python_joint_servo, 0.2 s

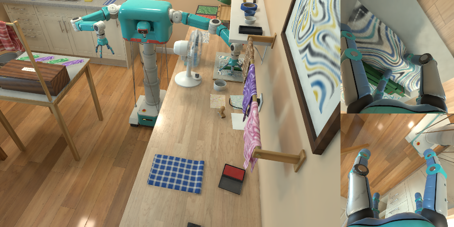R joints 58 63 -46 124 87 -101 -20, 373 -257 1025, 0 0 -100, 1 100 0, 126, tips 0 -73 123, 72 0 123, 0 72 123, -72 0 123. L joints 21 85 -27 49 -88 81 -33, 328 765 938, 1 0 -100, 100 0 1, 38, tips 0 27 123, 97 0 108, 0 -25 122, -92 0 113. Torso joints 498. Base. Camera 1994 627 2011, -71 -15 -69, -20 98 -1
right.servo_j([1.005, 1.103, -0.797, 2.167, 1.523, -1.770, -0.346])
right.gripper.move(0.126)
right.move_thumb(0.000, -0.073, 0.123)
right.move_index(0.072, 0.000, 0.123)
right.move_middle(0.000, 0.072, 0.123)
right.move_ring(-0.072, 0.000, 0.123)
left.servo_j([0.369, 1.481, -0.475, 0.864, -1.531, 1.416, -0.570])
left.gripper.move(0.038)
left.move_thumb(0.000, 0.027, 0.123)
left.move_index(0.097, 0.000, 0.108)
left.move_middle(0.000, -0.025, 0.122)
left.move_ring(-0.092, 0.000, 0.113)
torso.move(0.498)
base.move(0.000, 0.000, 0.000)

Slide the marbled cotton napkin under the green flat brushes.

left.servo_j([0.354, 1.487, -0.471, 0.875, -1.523, 1.411, -0.566])
left.gripper.move(0.025)
left.move_thumb(0.000, 0.019, 0.120)
left.move_index(0.094, 0.000, 0.110)
left.move_middle(0.000, -0.015, 0.119)
left.move_ring(-0.094, 0.000, 0.110)
